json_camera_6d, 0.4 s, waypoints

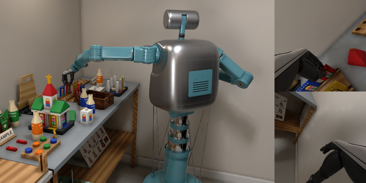R 468 19 2141, 0 97 23, -49 -20 85, 96, tips 15 -12 123, 21 106 124, 4 106 125. L -498 -51 1968, -8 94 33, 95 17 -26, 0, tips 15 -39 124, 21 -53 125, 4 -53 126. Base. Camera 664, 4 -95 -31
{"right": {"position": [0.468, 0.019, 2.141], "rotation": [-0.872, 0.117, -0.476, -0.490, -0.201, 0.848], "gripper": 0.096, "thumb": [0.015, -0.012, 0.123], "index": [0.021, 0.106, 0.124], "middle": [0.004, 0.106, 0.125]}, "left": {"position": [-0.498, -0.051, 1.968], "rotation": [0.305, -0.288, 0.908, 0.949, 0.173, -0.264], "gripper": 0.000, "thumb": [0.015, -0.039, 0.124], "index": [0.021, -0.053, 0.125], "middle": [0.004, -0.053, 0.126]}, "base": [0.000, 0.000, 0.000]}

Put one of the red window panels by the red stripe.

{"right": {"position": [0.468, 0.019, 2.141], "rotation": [-0.872, 0.117, -0.476, -0.490, -0.201, 0.848], "gripper": 0.096, "thumb": [0.015, -0.012, 0.123], "index": [0.021, 0.106, 0.124], "middle": [0.004, 0.106, 0.125]}, "left": {"position": [-0.496, -0.070, 1.962], "rotation": [0.305, -0.289, 0.907, 0.949, 0.173, -0.264], "gripper": 0.000, "thumb": [0.016, -0.047, 0.121], "index": [0.020, -0.048, 0.123], "middle": [0.005, -0.049, 0.124]}, "base": [0.000, 0.000, 0.000]}
